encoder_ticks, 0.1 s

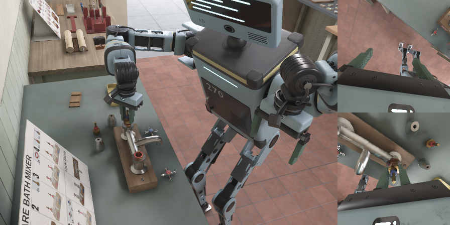R joints 118 42 -88 112 -87 92 -135, 459 -170 132, 0 0 -100, 43 -90 0, 26. L joints 25 122 28 118 131 -95 39, 338 352 342, 0 0 -100, 0 -100 0, 110. Torso joints 419. Base. Camera 900 587 850, -51 -60 -62, -79 62 5
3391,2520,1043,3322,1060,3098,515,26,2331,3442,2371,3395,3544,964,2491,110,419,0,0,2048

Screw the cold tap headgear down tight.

3398,2522,1028,3322,1063,3087,721,0,2327,3441,2370,3398,3542,968,2492,110,421,0,0,2048
